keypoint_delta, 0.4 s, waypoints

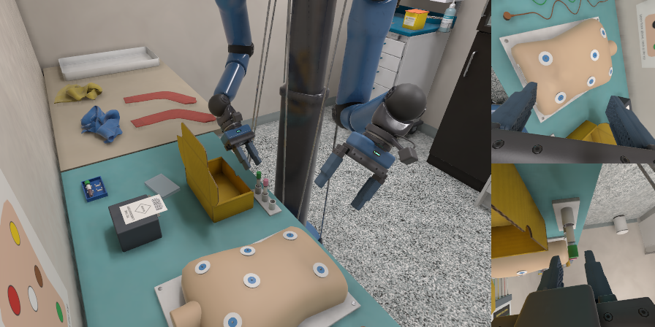R 23 600 837, 48 59 -65, 80 0 60, 32. L 202 451 524, -54 77 -34, -83 -55 6, 94. Base. Camera 706, 0 58 81, 100 0 0

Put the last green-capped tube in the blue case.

R513524481500501502500500502 L500500500 B500500500
